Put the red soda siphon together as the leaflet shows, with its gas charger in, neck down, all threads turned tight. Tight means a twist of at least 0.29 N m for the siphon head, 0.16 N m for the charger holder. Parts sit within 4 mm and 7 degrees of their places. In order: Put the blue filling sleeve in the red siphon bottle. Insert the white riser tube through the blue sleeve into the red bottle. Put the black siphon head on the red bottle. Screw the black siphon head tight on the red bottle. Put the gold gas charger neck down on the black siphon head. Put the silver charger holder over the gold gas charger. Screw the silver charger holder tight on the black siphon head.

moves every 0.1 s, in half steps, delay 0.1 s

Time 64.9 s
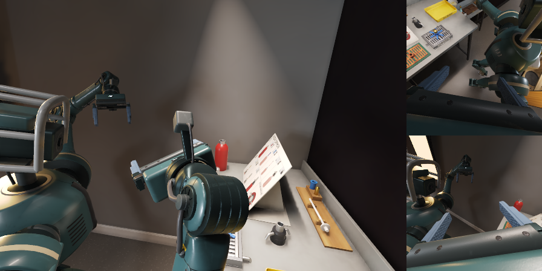C518 R478542342456513589584472546110e483605276 L411553432526574439407501462110e335555469

hold
E491510
E470535
E442569
E417598
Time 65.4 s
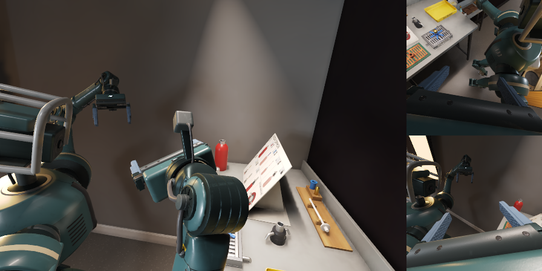C518 R478542342456513589584472546110e483605276 L411553432526574439407501462110e335555469

E405611
E410606
E431581
hold
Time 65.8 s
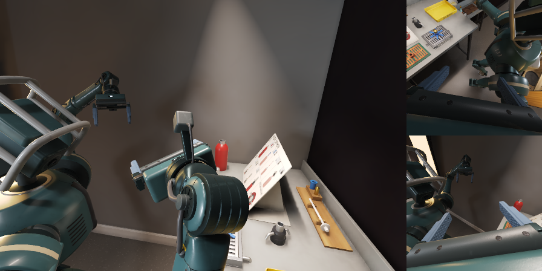C518 R478542342456513589584472546110e483605276 L411553432526574439407501462110e335555469

hold
hold
hold
hold
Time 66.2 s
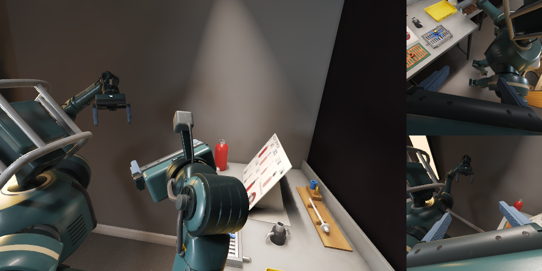C518 R478542342456513589584472546110e483605276 L411553432526574439407501462110e335555469

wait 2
R500498500 L500498500
R500492500e500492500 L500492500e500492500
R500484500e500484500 L500484500e500484500
R500474500e500474500 L500476500e500474500
R500466500e500466500 L500466500e500466500
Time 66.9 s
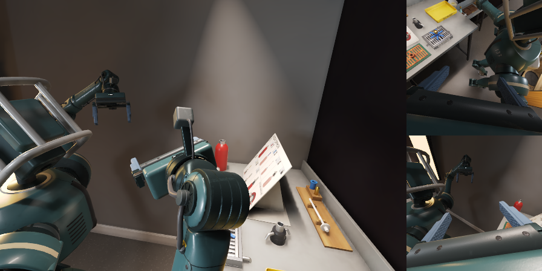C518 R478540342456513589584472546110e484603276 L411551432526574439407501462110e335554469

R500458500e500458500 L500456500e502458500
R500450500e503452504 L500450500e502452498
R500448500e503450504 L500450500e501452496
R500458500e500458500 L500458500e500458500
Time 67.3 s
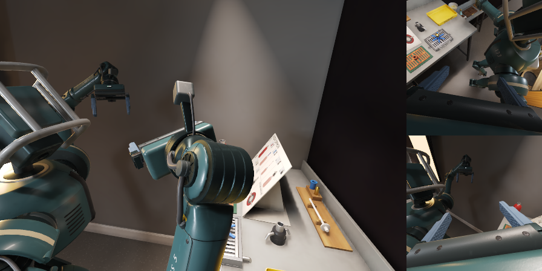C518 R478532342456513589584472546110e484594276 L411543432526574439407501462110e336545468

R500460500e500460498 L500460500e500460500
R500462500e500462498 L500460500e500460500
R500460500e500460500 L500460500e500460500
R500458500e500458500 L500458500e500460500
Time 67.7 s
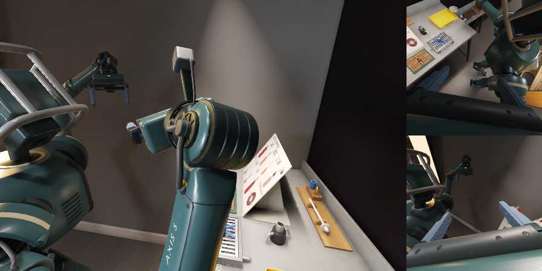C518 R478521342456513589584472546110e484585276 L411532432526574439407501462110e336535468

R500460500e500460500 L500460500e500460500
R500464500e500464500 L500462500e498462500
R500460500e500460500 L500460500e500460500
R500460500e500460500 L500462500e500460500
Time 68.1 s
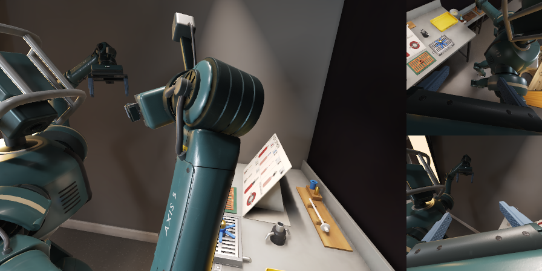C518 R478512342456513589584472546110e484576276 L411523432526574439407501462110e336526468

R500460500e500460500 L500460500e500460500
R500462500e500462500 L500460500e500462502
R500460500e500460500 L500460500e500460500
R500462500e500462498 L500464500e498462500
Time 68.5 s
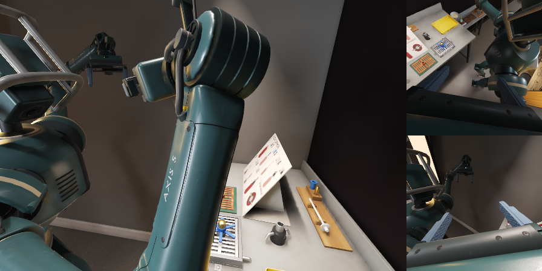C518 R478504342456513589584472546110e484567276 L411515432526574439407501462110e336518468

R500462500e500462498 L500462500e498462500
R500460500e500460500 L500460500e500460500
R500458500e500458500 L500458500e500458500
R500458500e500458500 L500458500e500458500
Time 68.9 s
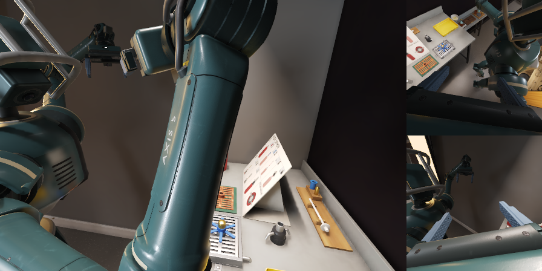C518 R478495342456513589584472546110e484558276 L411506432526574439407501462110e336509468

R500460500e500460500 L500460500e500460500
R500462500e500462500 L500462500e500462500
R500464500e500464498 L500464500e500464502
R500470500e497468496 L500470500e499468504
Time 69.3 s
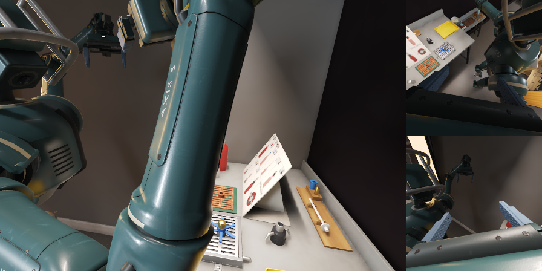C518 R478486342456513589584472546110e484549276 L411497432526574439407501462110e336500468

R500480500e497478496 L500480500e497476505
R500490500e497490496 L500490500
Re500496500
hold
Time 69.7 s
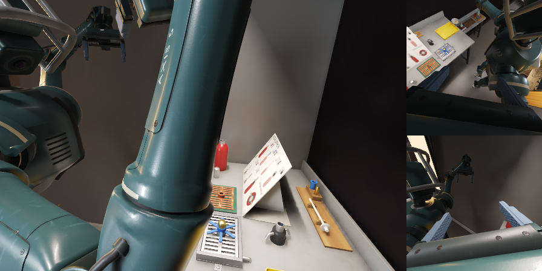C518 R478481342456513589584472546110e483545275 L411492432526575439407501462110e335495469

hold
hold
hold
B503500503
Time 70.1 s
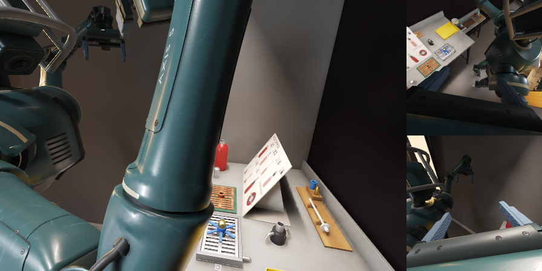C518 R478481342456513589584472546110e483545276 L411492432526574439407501462110e335495469

B510501512
B520501524
B531502535
B540503545
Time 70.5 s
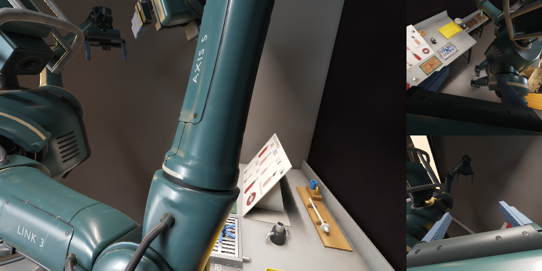C518 R483481349451513586582472550110e490545281 L412492436529574440409502458110e335495469

B547505555
B554506563
B559506569
B563507573
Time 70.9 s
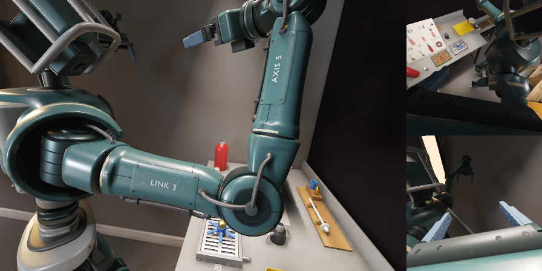C518 R502481379437513577572472564110e518545310 L416492452539574446418501442110e335495470

B565507576
B566508577
B565508576
B562507573
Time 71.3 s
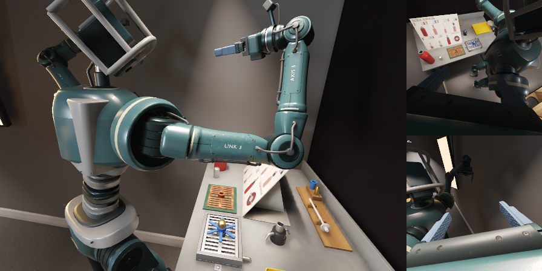C518 R517481417423513562557472577110e549545359 L418492471549574455432501427110e334495472

B558506568
B553506562
B547505554
B539503545
